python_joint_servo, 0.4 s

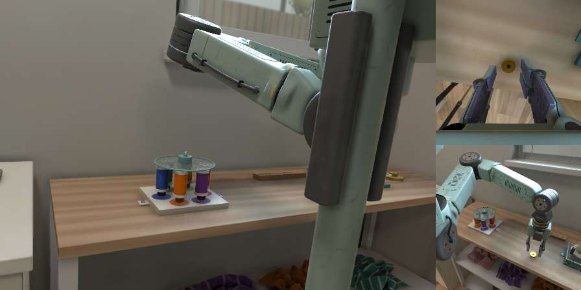R joints -26 109 88 130 74 80 -113, 501 -233 50, 0 1 -100, 17 -98 -1, 42. Torso joints 618. Base. Camera -125 406 280, 86 -47 -18, -46 -88 9
arm.servo_j([-0.459, 1.899, 1.539, 2.274, 1.296, 1.391, -1.968])
arm.gripper.move(0.042)
torso.move(0.618)
base.move(0.000, 0.000, 0.000)

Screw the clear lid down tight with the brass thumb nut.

arm.servo_j([-0.461, 1.889, 1.560, 2.283, 1.320, 1.374, -1.971])
